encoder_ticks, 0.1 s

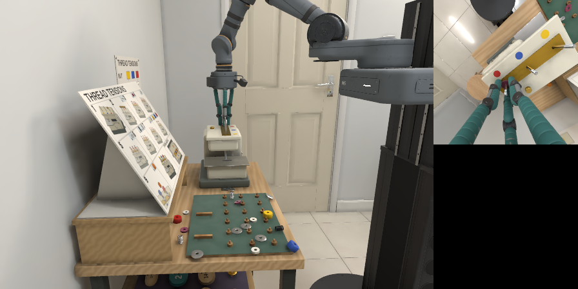R joints 28 5 45 107 -8 32 -44, 510 -275 199, 1 0 -100, -4 100 0, 20. Torso joints 866. Base. Camera 561 832 413, -2 -96 -26, -100 2 -2
2363,2109,2557,3264,1957,2417,1546,20,866,0,0,2048

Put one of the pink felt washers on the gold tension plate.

2364,2110,2555,3268,1958,2415,1546,31,866,0,0,2048
